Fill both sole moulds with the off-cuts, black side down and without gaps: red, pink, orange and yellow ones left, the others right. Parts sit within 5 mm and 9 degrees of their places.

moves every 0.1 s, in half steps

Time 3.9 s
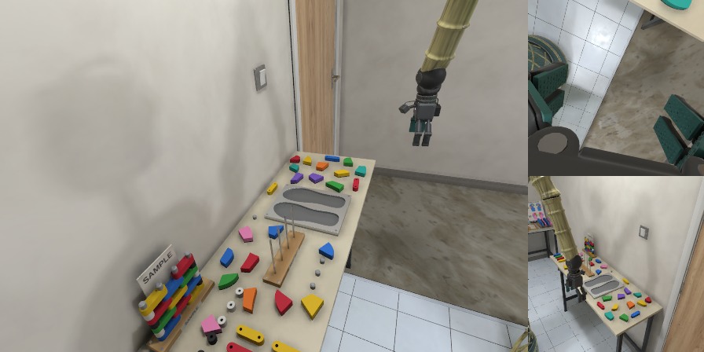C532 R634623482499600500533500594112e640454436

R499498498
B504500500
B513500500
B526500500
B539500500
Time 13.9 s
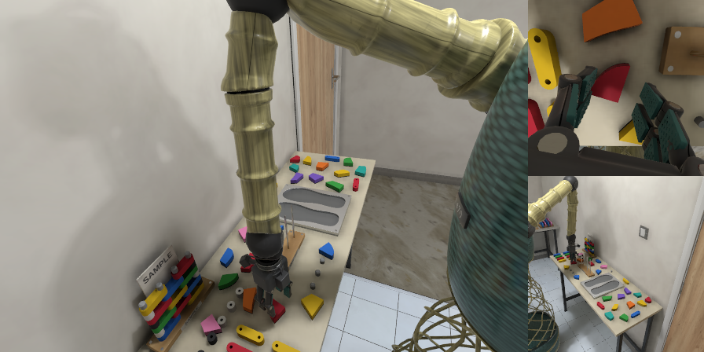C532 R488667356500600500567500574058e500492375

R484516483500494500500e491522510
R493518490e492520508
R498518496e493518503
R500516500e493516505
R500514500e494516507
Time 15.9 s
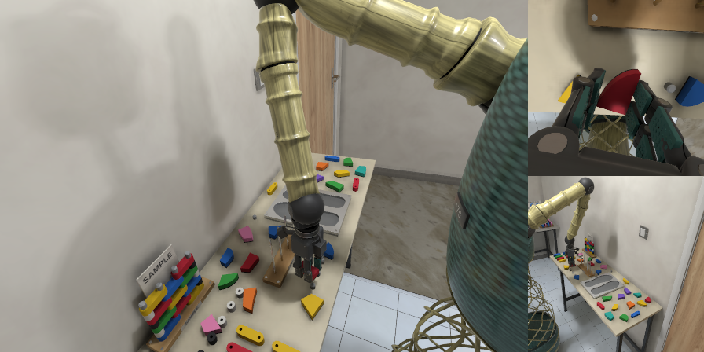C532 R514661374500600499565501576039e510491417

R604496592502498499500e565518637
R587496604e572506619
R569498616e577492600
R540498625501498497500e568474566
R505500631e549460527
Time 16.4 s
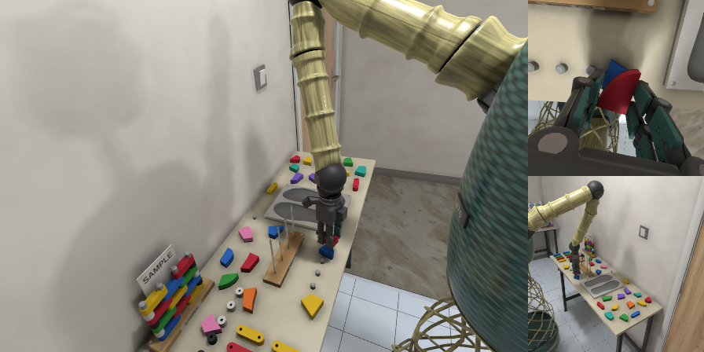C532 R534660402499600499564501577039e530492449

R467500628e513454481
R435498620502498499500e478456440
R411498611e447468410
R402500600
R402500589
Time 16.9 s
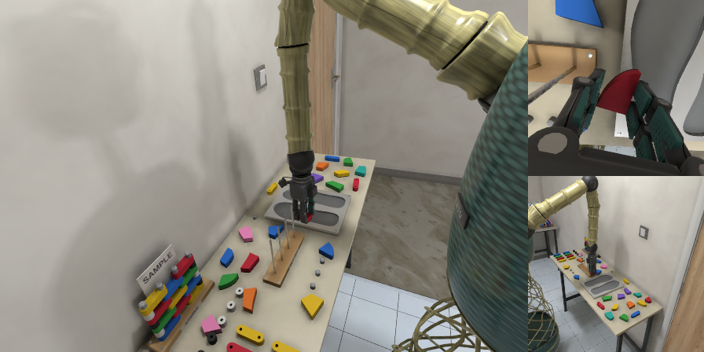C532 R515661436500600499563501578039e525483434

R406500579503498501500e433518407
R414500567e446526428
R424502555e457530447
R435502546e469528464
R448504536e476526476
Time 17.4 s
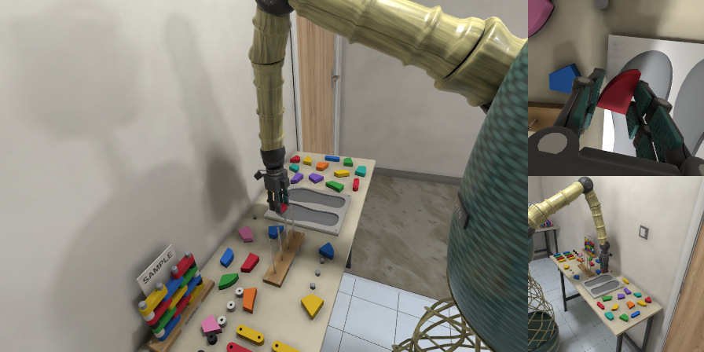C532 R495661452500600499562500578039e510490415

R460506529e483522486
R472506521e489518494
R485504511
R495502504
hold
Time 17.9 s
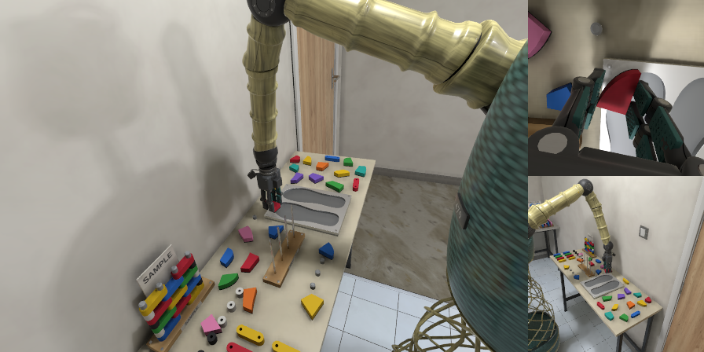C532 R490663456500600500562500578039e507494413

hold
R503500501
R522510514500498500500
R540518526
R533520520
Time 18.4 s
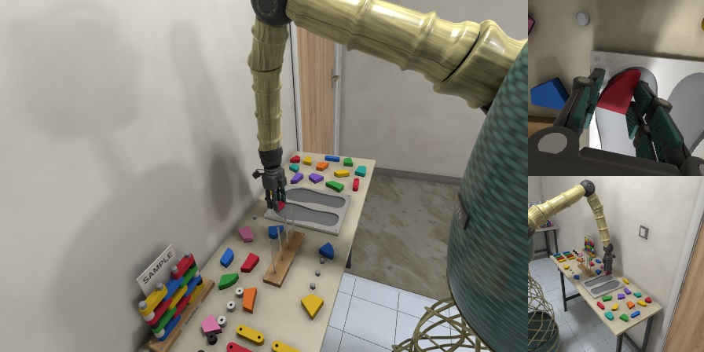C532 R495665459500600500562500579039e509495419

R512516508
R500514500
R498512496
R501512497
R501514502e501510513
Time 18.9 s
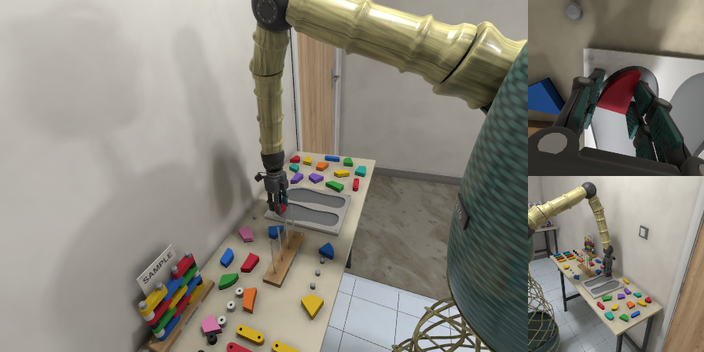C532 R496669459500600500562500579039e509498422

R498514501
R496514500
R497510497
hold
hold
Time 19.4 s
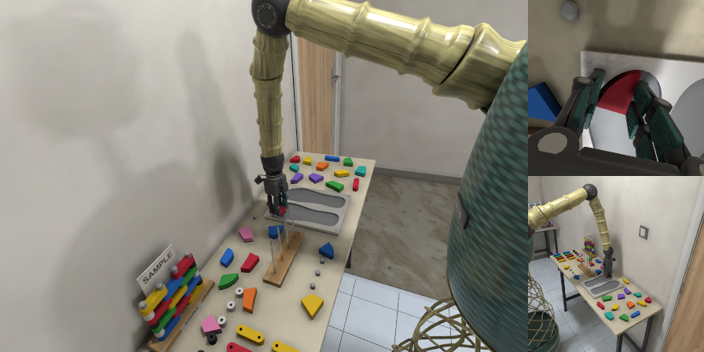C532 R495672459500600500562500579039e509501423

R502500499500500500512
hold
hold
hold
R500494500
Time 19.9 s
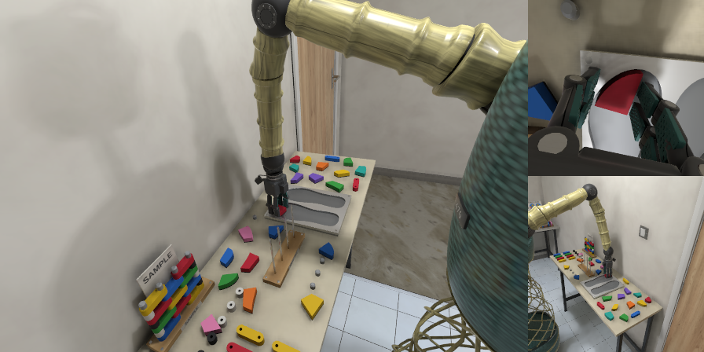C532 R495672459500600500562500579051e509501423

R501476502
R504458509
R520460541e523468518
R538474577500500500503e533486551
R550488605500498500500e539498568
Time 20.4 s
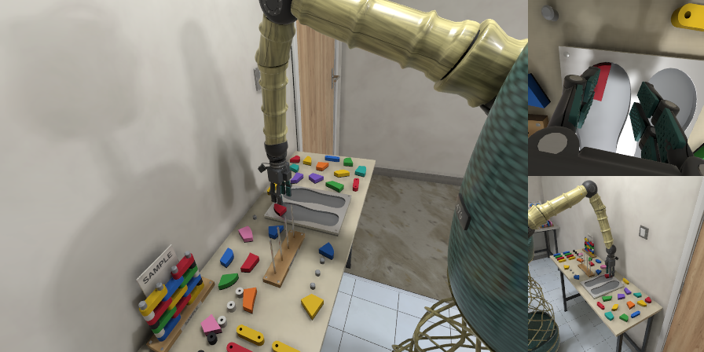C532 R501664471500600500562500579053e513495427

R555496615500498500506e539508573
R556496617e541514574
R557494615502498499504e542516571
R558496617e541520567
R558498617502500499503e540526565
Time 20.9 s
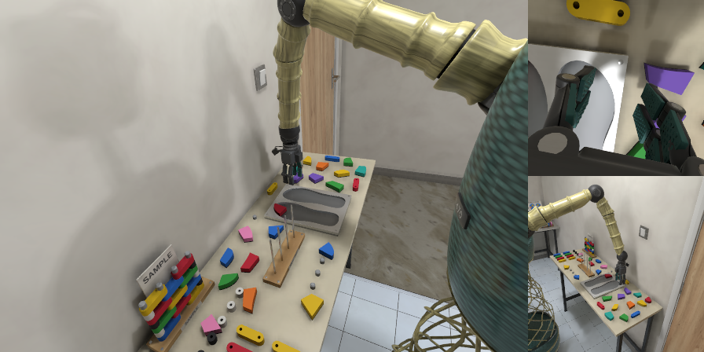C532 R514663499500600500560500580061e524499446

R558500617500500500500e543526564
R555498615500498500504e543530562
R555498615e527540547
R554500612502498499503
R550500603
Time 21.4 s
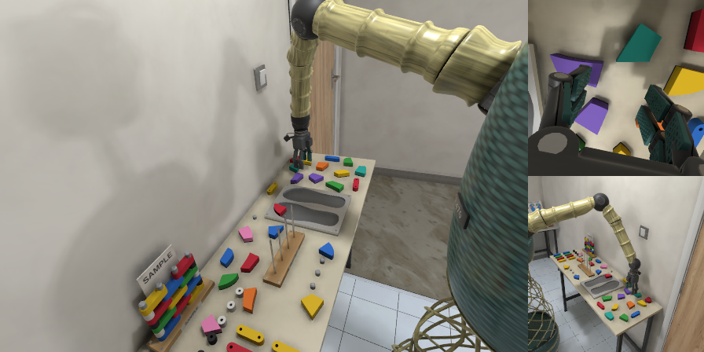C532 R530664534500600499559501581071e533509461

R546500594503500501504e535536544
R539502579e536532541
R535502570e531532536
R528502558502498499500e526528528
R522504545e521526523
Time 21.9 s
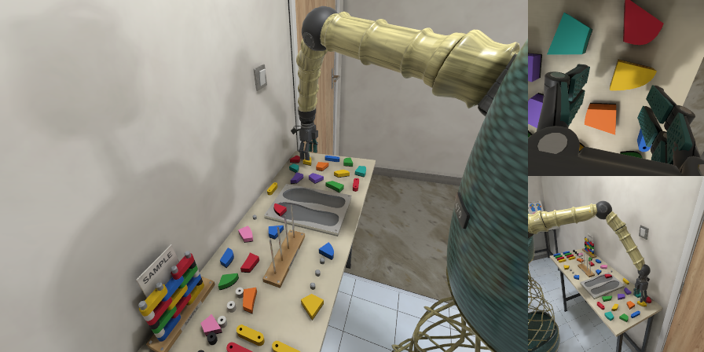C532 R540665554500600499559500581074e542518471

R516504532
R511504519
R506502508
hold
hold
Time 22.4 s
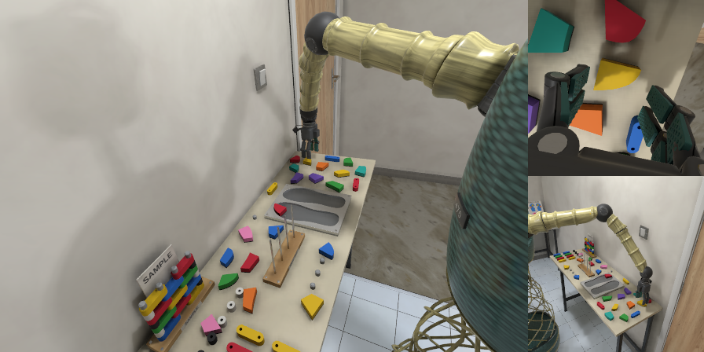C532 R542666558500600500559500581074e544522474

R499498498
hold
hold
R498498496
hold
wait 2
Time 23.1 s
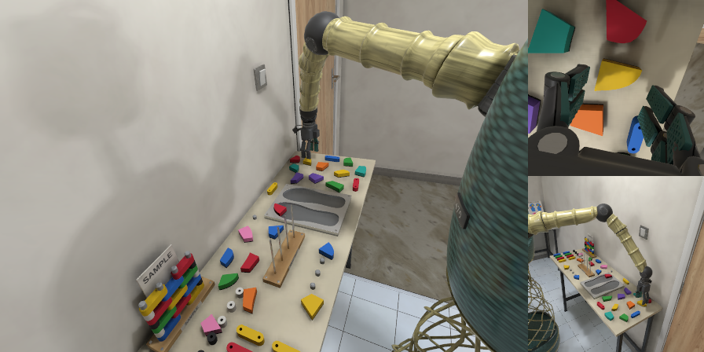C532 R542666557500600500559500581074e544522474

R497512499500502500496
R496526500
R497534499
R499532498
R499520498e506516508
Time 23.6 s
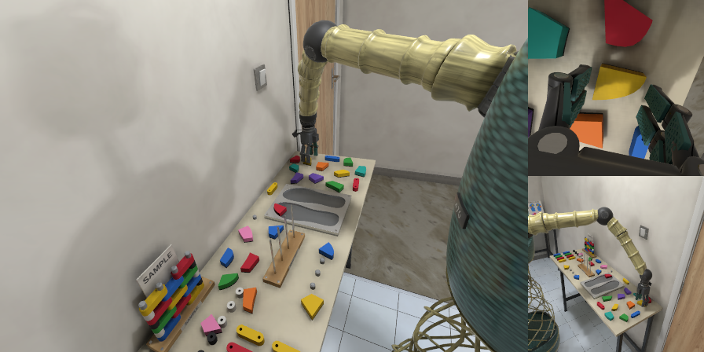C532 R541672558500600500559500581070e543528474

R501510497501500502478
hold
R501500497500500500500
hold
R499494498
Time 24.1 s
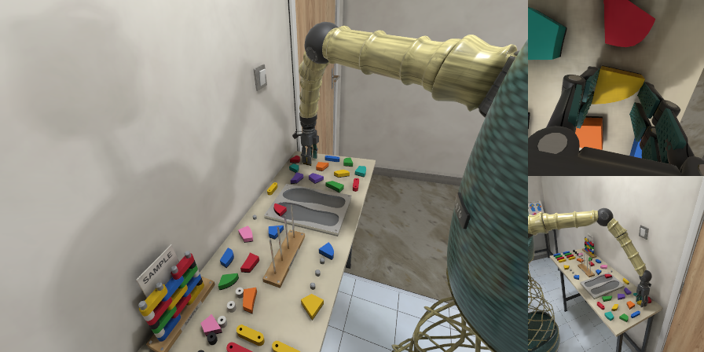C532 R541674557500600500559500580053e544528475

R499472498
R497446493500498500500
R485440465500486500500
R472450436500470500500e466438458
R461466412501458497500e464440453
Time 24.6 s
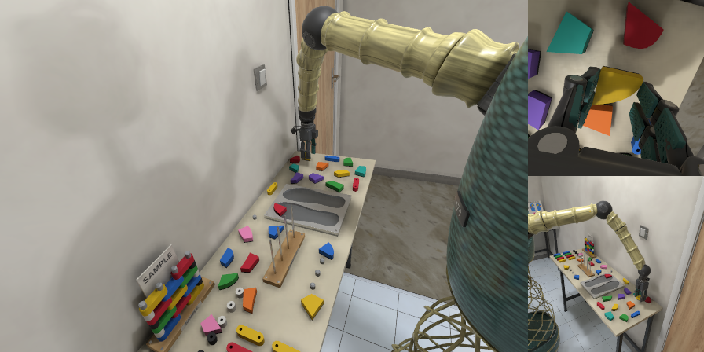C532 R538664551499600500550501587050e540516470

R455478398501452497500e475440459
R454486391499450498500e472450456
R455492393499448498500e466460452
R454500396497448499500
R453502398497450499500e471466454
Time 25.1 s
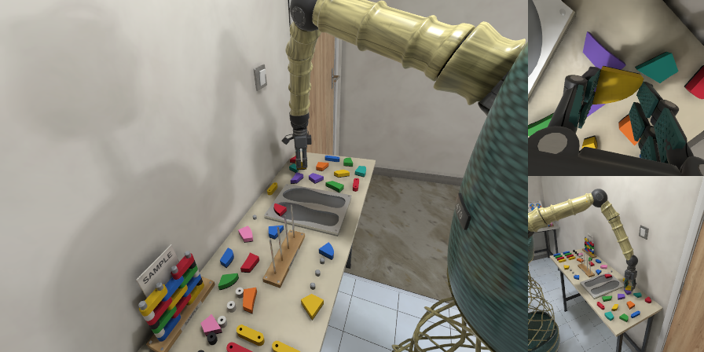C532 R526660523500600501506499600050e533502457

R454500396499450498500e467470449
R453496394499448498500
R452498392500448500500e473476453
R454502396498450501500e469482450
R458504405497454499500e477482458
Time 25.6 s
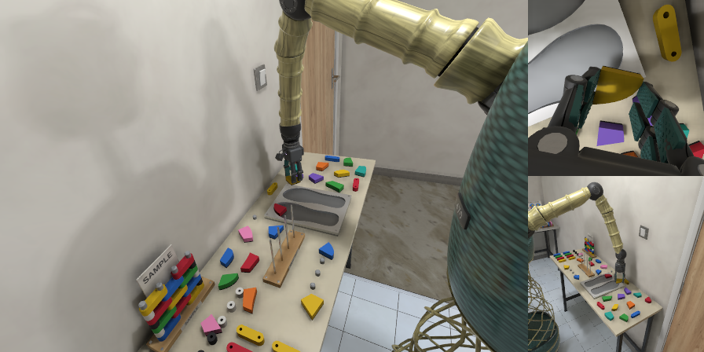C532 R514660495500600501459499591050e524495444

R461504412499458498500
R465504421500462500500e476492460
R469504430498468501500e478496464
R475506443497474499500e485498476
R481510456499480498500
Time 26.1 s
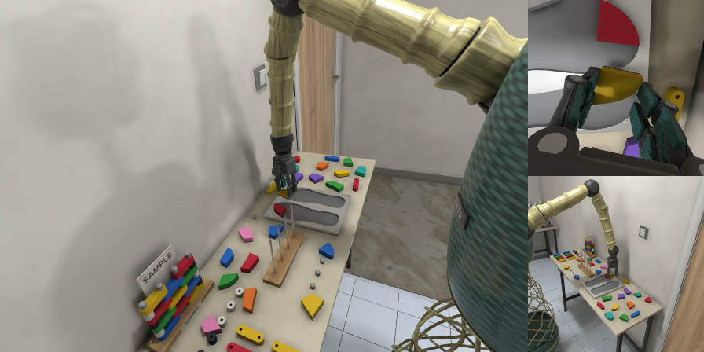C532 R505662475500600500431500573050e519492434

R487512471500486500500
R491510480498490501500
R497506488
R500502496500498500500
hold
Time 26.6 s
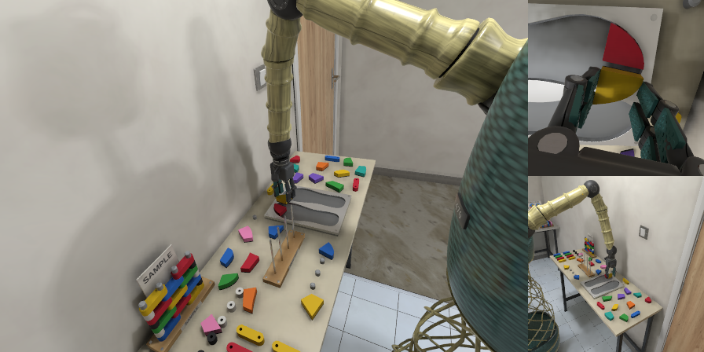C532 R503664470500600500425500567050e518493433

hold
R497508499
R497518497500498500500
R496520495
R496514495
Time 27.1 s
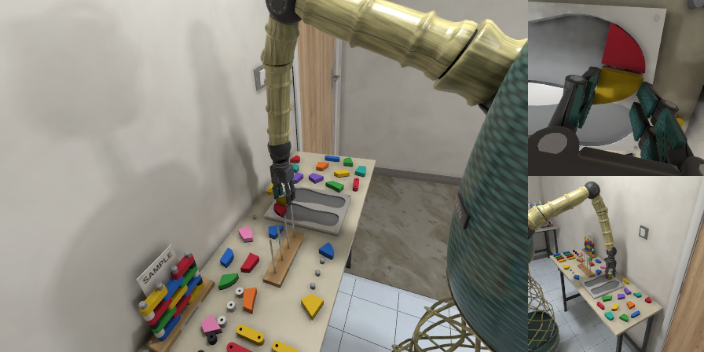C532 R502667470500600500425500566050e517496434

R498512496
R499512498
R498514501
R499514503
R501510502
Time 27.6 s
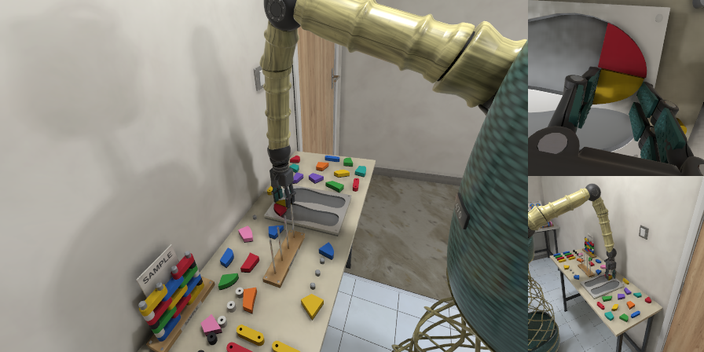C532 R502671470500600500425500566050e516499435

R500504500
hold
R499500498500500500512
hold
hold
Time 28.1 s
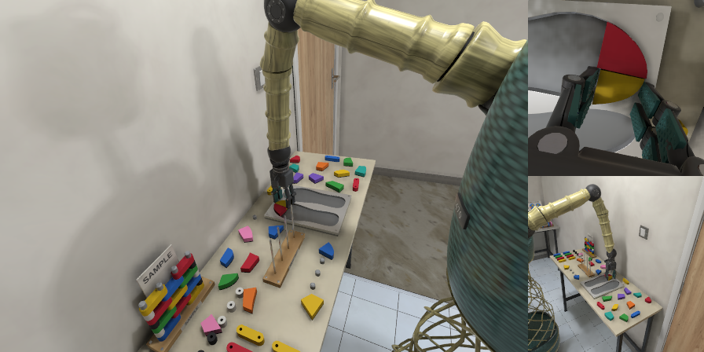C532 R502671470500600500425500566060e516500435

hold
R502496499
R504476505
R511456515e518464501
R534458546e525470517
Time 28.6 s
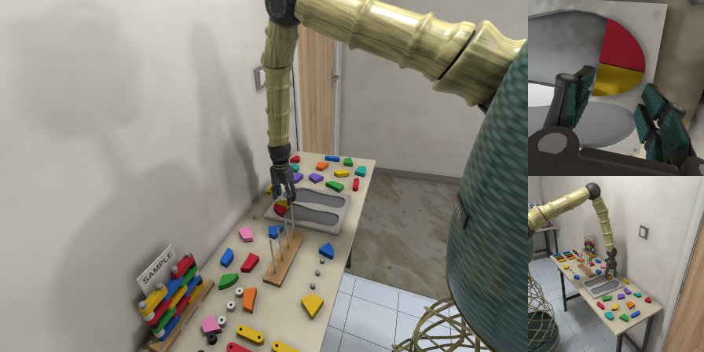C532 R503667472500600500425500566062e517496435

R559474579500502500500e533488540
R574488603e547498562
R580494611500502500503e556504573
R583496610e556510573
R581496609e543516558
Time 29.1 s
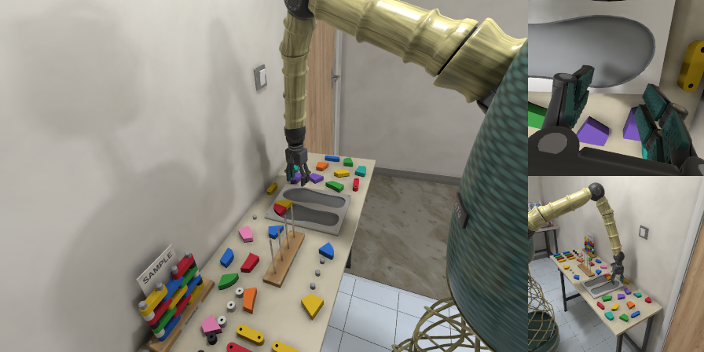C532 R521663498500600500426500567065e530495451

R580498607502502499500e539524553
R578500608e544524555
R574500603e548522555
R569500592e547524552
R561500578502502499500e541524543
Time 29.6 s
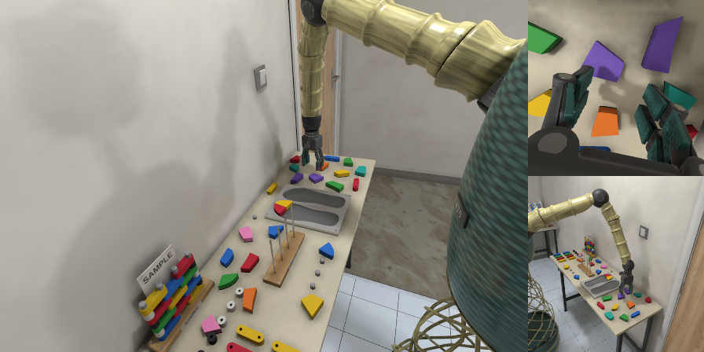C532 R540663523500600500426500568065e542502465

R551502567
R542502556e515528524
R533504545e501528513
R523506532500500500503
R515508520
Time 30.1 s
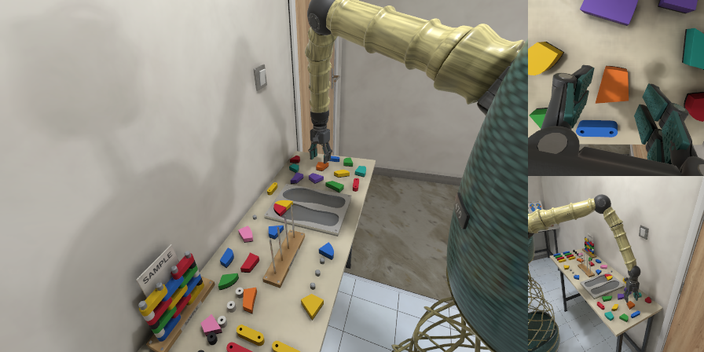C532 R551665540500600500427500568065e547509472

R509502511
hold
hold
hold
hold
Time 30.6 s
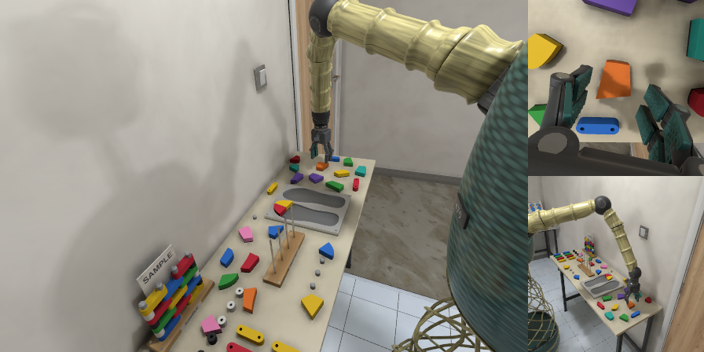C532 R553665542500600500427500568068e547510473

hold
R497512497502502499495
R492526497
R495532498500502500500
R497530499
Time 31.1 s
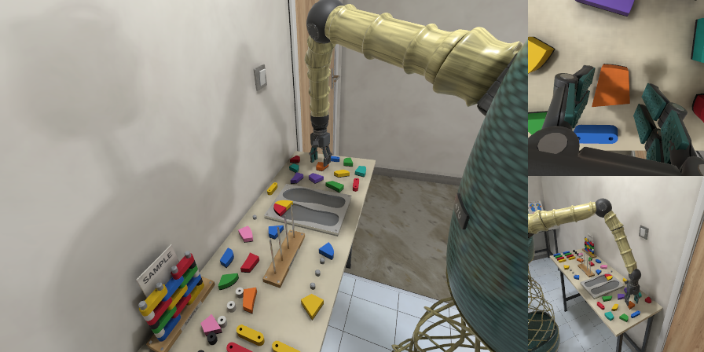C532 R552671541500600500428500569063e546514473

R500520500
R500510500500500500478
R499502498
hold
hold
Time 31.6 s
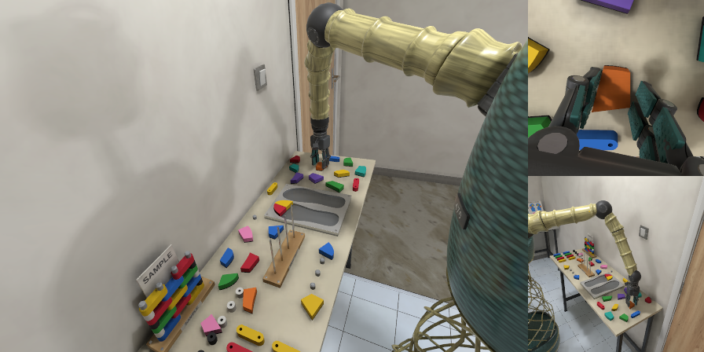C532 R552673542500600500428500569046e546517474

R501496497
R501474497e505476498
R497452493500494500500
R488446477500476500500
R479456457500454500500e496448476
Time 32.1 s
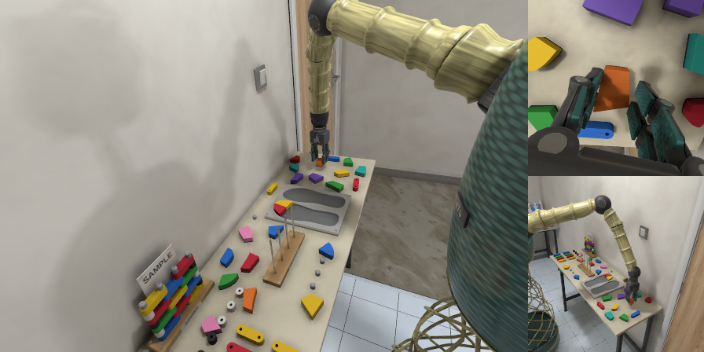C532 R551666540500600500423500564044e546509472

R472468442500438500500e491452474
R470480437499432498500e485460472
R467486436499430498500e483466471
R467492436499428498500e480472469
R466492434499426498500e477474468
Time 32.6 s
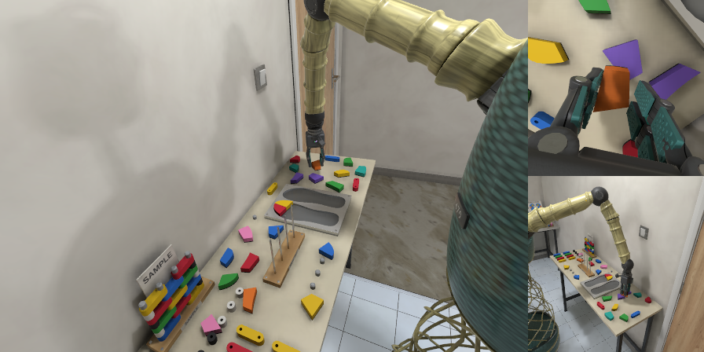C532 R542660522500600500400500499044e543498464

R467494431499428498500e481476471
R468494433499428498500e481478471
R468496433499428498500e488478477
R467498436499428498500e486482478
R466500434498428501500e482484475
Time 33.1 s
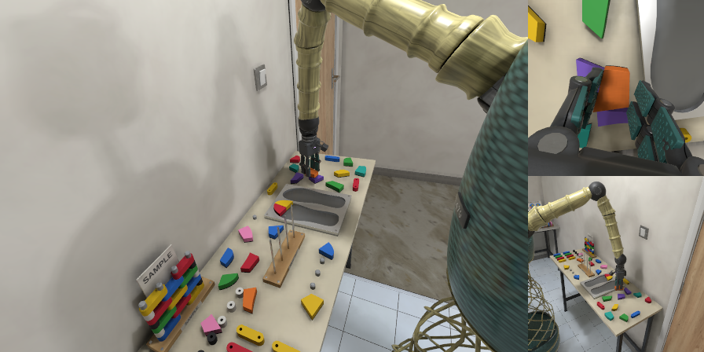C532 R534659504500600500423501436043e539492457

R466498434498428501500e482486473
R466498434499428498500e481486471
R469500435499426498500e477490468
R468500433499428498500e477490468
R468500433499428498500e481490471
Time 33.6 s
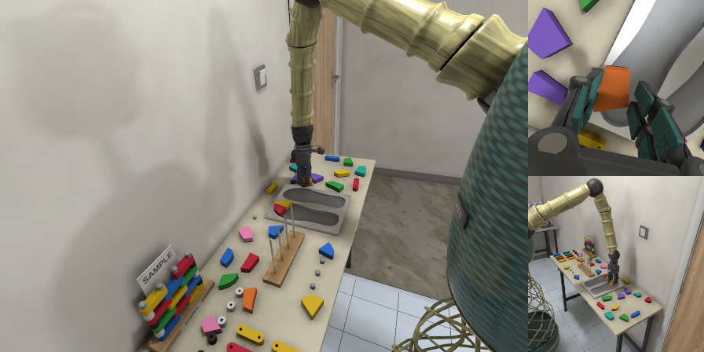C532 R525659486500600500480501402043e533489449

R466502434498428501500e479492472
R469504435498430501500e479494472
R468502438499430498500e482494473
R470502441499436498500e482496473
R474504446500442500500e479498472
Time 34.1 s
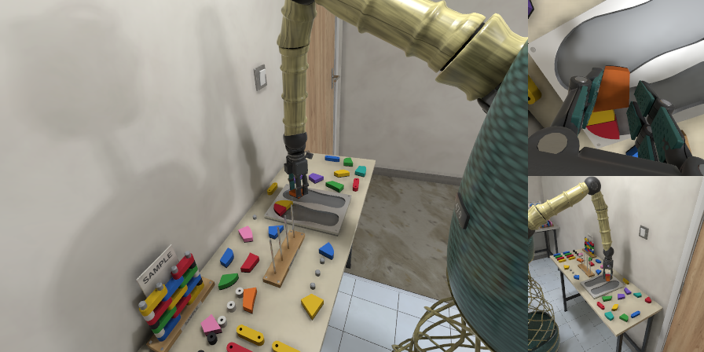C532 R517660470500600500543500410044e527487441

R477506453500450500500e481502478
R480506461500456500500e486502484
R484506468498464501500e490502487
R489506474497470499500e491504489
R491508480500478500500e493506494
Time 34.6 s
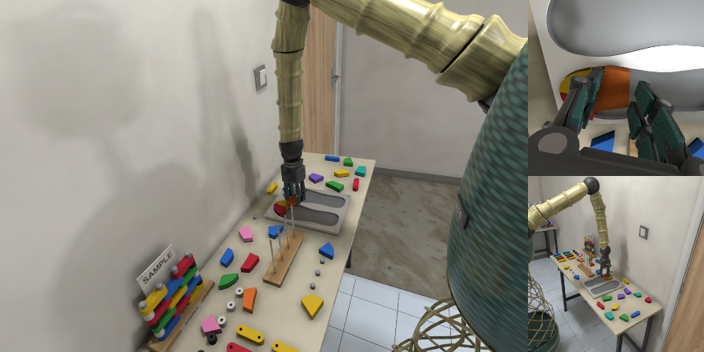C532 R512662461500600500572500430043e523488436

R494508485500486500500e496506500
hold
R499500498
R500500500
hold
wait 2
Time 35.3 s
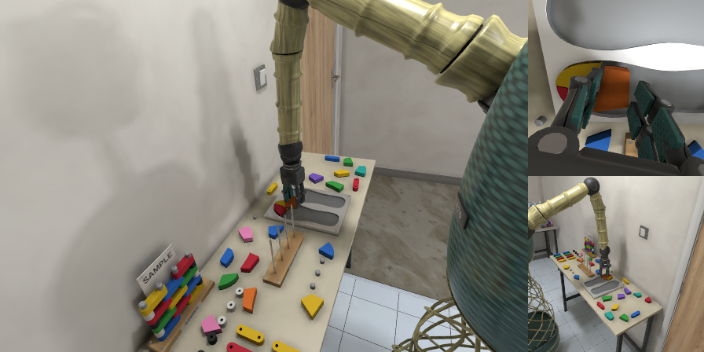C532 R512663460500600500574500433043e523489436

hold
R502500499
hold
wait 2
R499508498502498499500
R499518498502496499500
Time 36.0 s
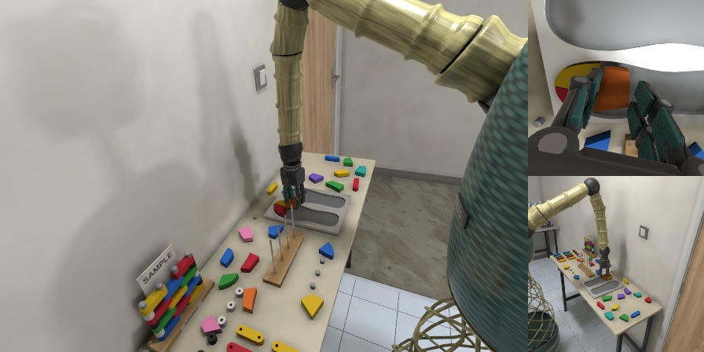C532 R512665459500600500575500434044e522489436

R499520498500496500500
R498518501
R496514502
R498510501
R500508500
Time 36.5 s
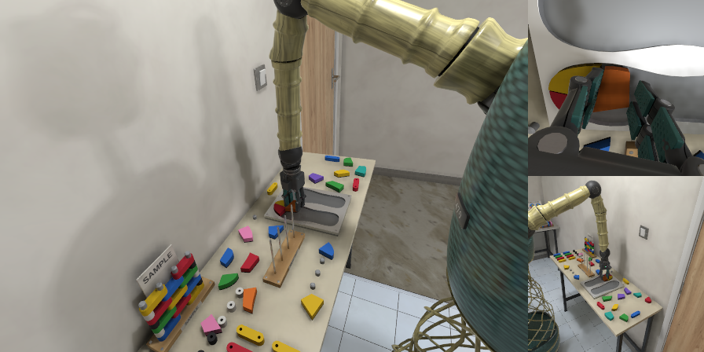C532 R511669460500600500576500435043e521493439

R501506502
R501504502
R500500500500500500512
hold
hold
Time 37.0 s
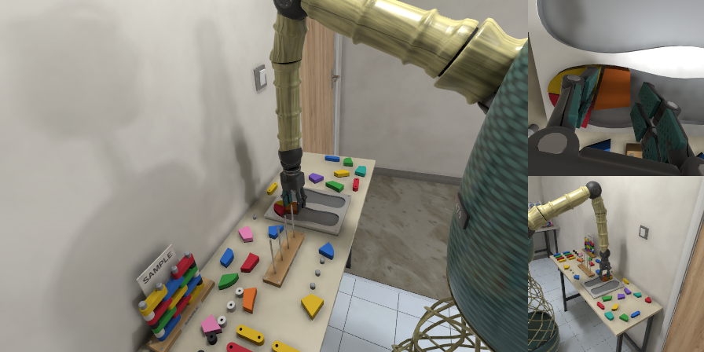C532 R511669460500600500576500435055e521494439

R502500499
R499498498
R490482493500502500500
R476468485500506500500
R443470464501514502500
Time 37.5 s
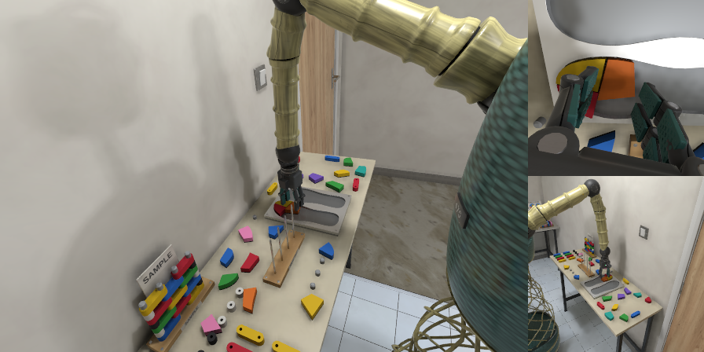C532 R508665458500600500574500432056e520491435

R410482444501522502510
R392492434500526500500
R390498433500526500517
R398500438500524500500e444528378
R410500444500522500511
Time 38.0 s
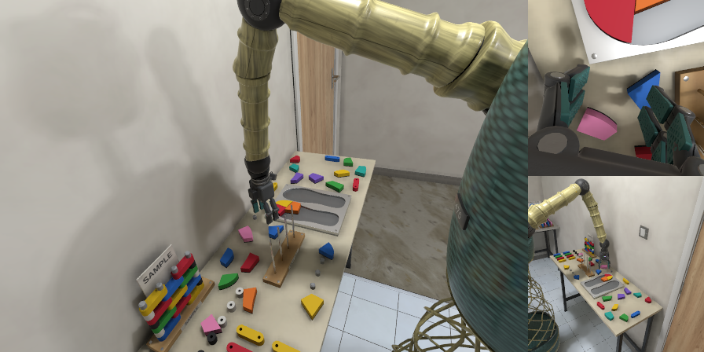C532 R481664442501600500556500417078e503495403

R422500451501518502500
R430502456499516503500
R441504465499514503500
R455508472500510500500
R468510481500508500500
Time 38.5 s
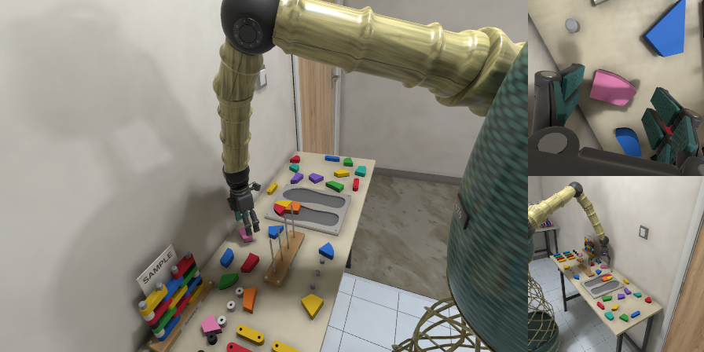C532 R465665432501600500545500411084e496503383

R479508487
R490506493501502502500
hold
hold
hold
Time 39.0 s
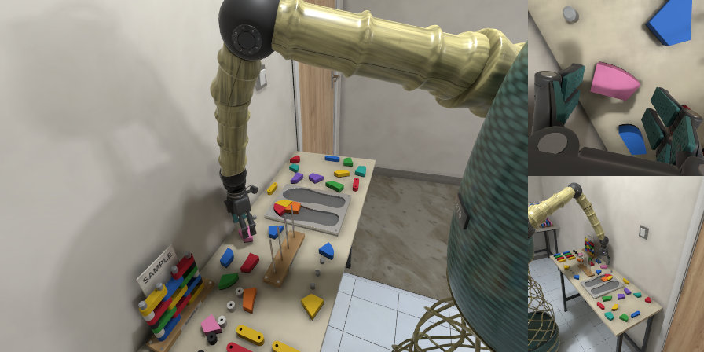C532 R463666431500600500543500410084e495505380

R503512501500500500496
R505524502
R503530503
R501526502500502500500
R501520497
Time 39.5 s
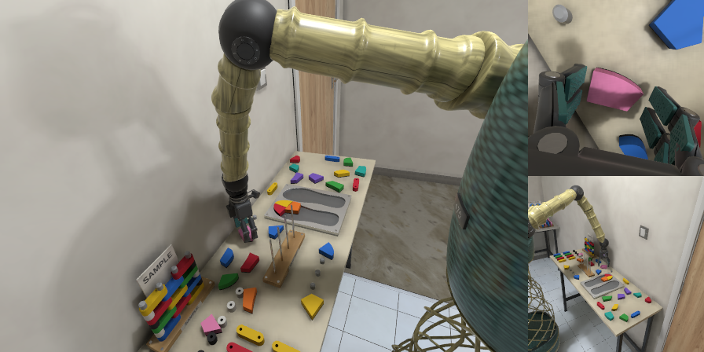C532 R464673431500600500542500409080e494509382

R499510498500500500478
R500504500
hold
hold
R500496500
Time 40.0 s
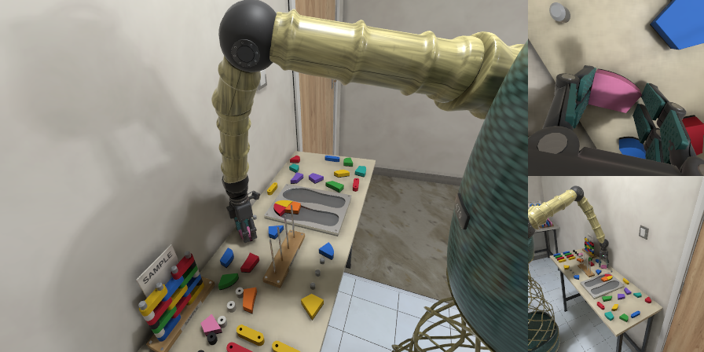C532 R464673431500600500542500409061e494510383

R502474499
R504450500500506500500
R517444508501528502500e516450502
R532456514500552500500e516454512
R542470521498568501500
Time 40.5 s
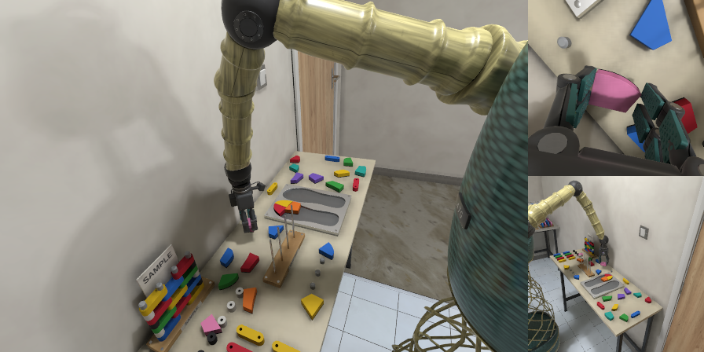C532 R468662433500600500517500401060e497501383

R547482523498578501500e508482499
R551488521500582500500e508484514
R552490523500582500500e506488515
R550494524500580500500e502496504
R552500523500580500500e498504496
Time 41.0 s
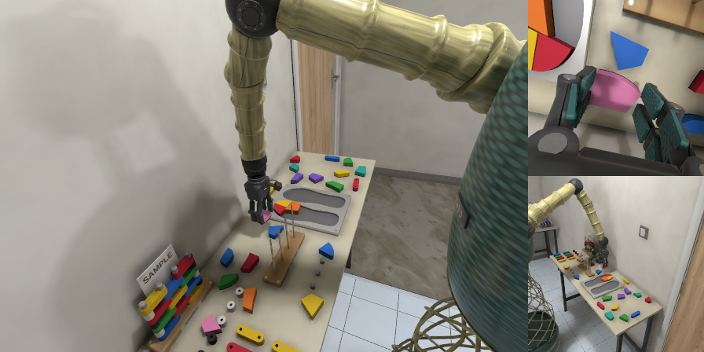C532 R480660439500600500451500413060e499497385

R549500522500580500500e498504495
R549500522500580500500e499506507
R552500523500580500500e507492532
R550500524500578500500e509492535
R546502521500574500500e504500520
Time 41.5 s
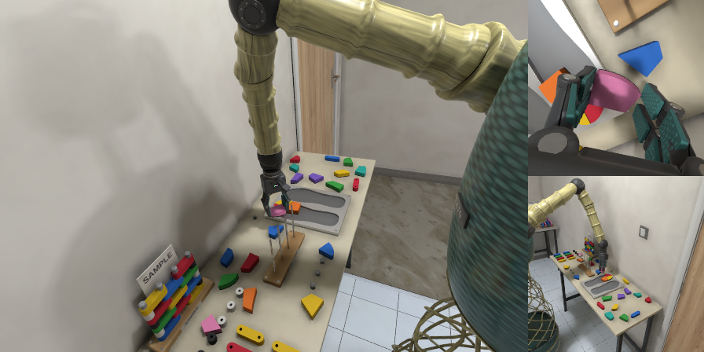C532 R495660446500600500403500477060e500496390

R540504517500566500500
R537504514502558499500
R531506515502550499500
R525508513500540500500
R522508510500532500500
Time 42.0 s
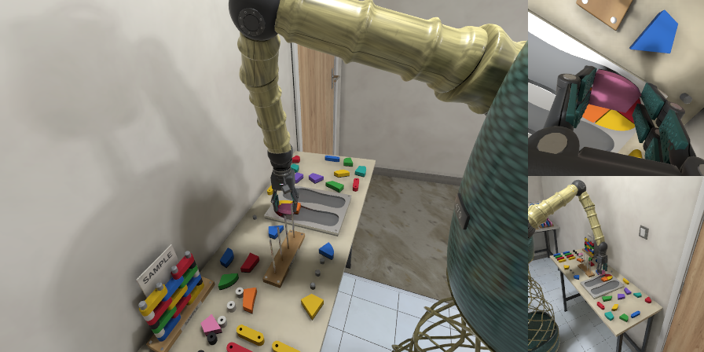C532 R503662450500600500403500524060e499498393

R516508506500524500500
R510510502500516500500
hold
hold
hold
hold
